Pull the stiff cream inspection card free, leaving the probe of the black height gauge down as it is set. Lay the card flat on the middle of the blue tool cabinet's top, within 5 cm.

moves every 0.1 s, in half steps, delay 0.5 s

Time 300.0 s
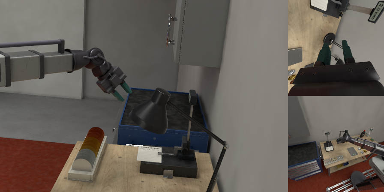C518 R496610590569571514562432540032e445575566

R525474571517528483500
R519478560514524485500
R515482544511518487500
R509488528506512491500
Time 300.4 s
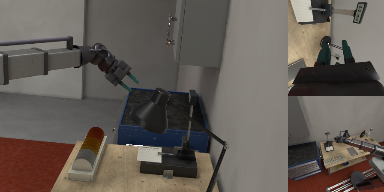C518 R503604608580559505558420515032e448575584

R503492515504506495500
hold
hold
R502500499
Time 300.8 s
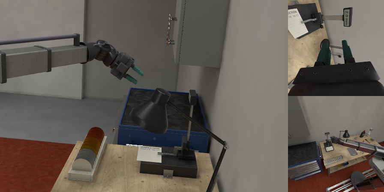C518 R507600620586551497551414499032e450575600

R502502499
R500508500e500508500
R500516500e500516500
R500524500e500524500
R500530500e500530500
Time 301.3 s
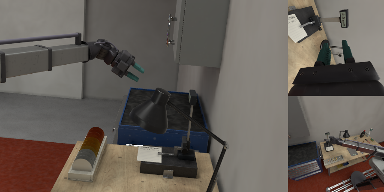C518 R507600621587550496550413498032e450575603

R500538500e500538500
R500546500e501544502
R500552500e503548500
R500558500e503548500
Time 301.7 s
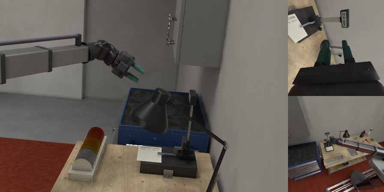C518 R507602621586550496550413498032e450578603

R500558500e503548500
R500556500e503548500
R500556500e503546500
R500556500e503546500
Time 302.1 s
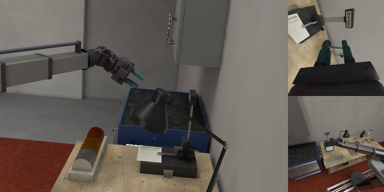C518 R507610621586550496550414498032e450587603

R500556500e501546502
R500554500e501548502
R500554500e501546502
R500554500e501548502
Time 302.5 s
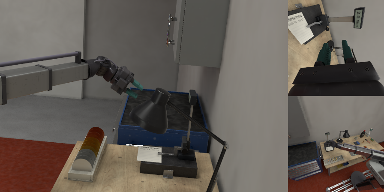C518 R507621621586551496551414498032e451597603

R500554500e501548502
R500556500e501548502
R500556500e501548502
R500556500e501546502
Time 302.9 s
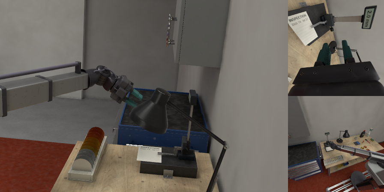C518 R507631621585552496552414498032e451607603

R500552500e500546500
R500552500e500546500
R500554500e501546502
R500554500e501548502
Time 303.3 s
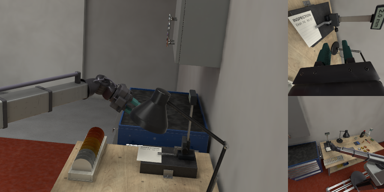C518 R507641621585552496552414498032e451617603

R500554500e501548502
R500556500e501548502
R500554500e501548502
R500554500e501546502
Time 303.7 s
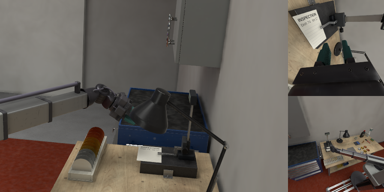C518 R507651621586552496552414498032e451627603

R500556500e501548502
R500556500e501546502
R500552500e500546500
R500552500e500548500
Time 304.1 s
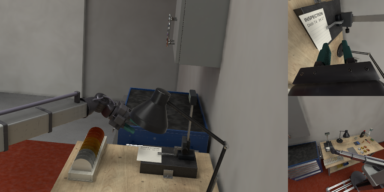C518 R507661621585552496552414498032e451637603

R500554500e500548500
R500554500e501548502
R500552500e500546500
R500546500e498548501
